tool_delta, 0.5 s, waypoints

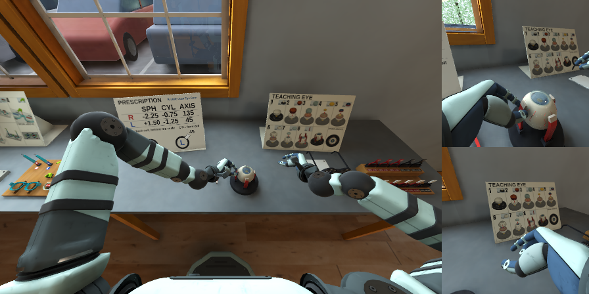R 257 497 361, -53 68 51, 70 1 71, 12, tips 13 22 105, 13 57 106, 5 36 62, -8 34 55. L 64 554 343, 76 65 -1, -2 1 -100, 4, tips 13 -27 104, 13 -49 105, 5 -38 54, -8 -36 48. Base. Head 0 49. Camera 647, 0 75 66, 100 0 0

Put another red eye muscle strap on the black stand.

R500500500500500500499t500500500i500500500m500500500r500500500 L491502508500500500496t500495499i500505499m500500500r500500500
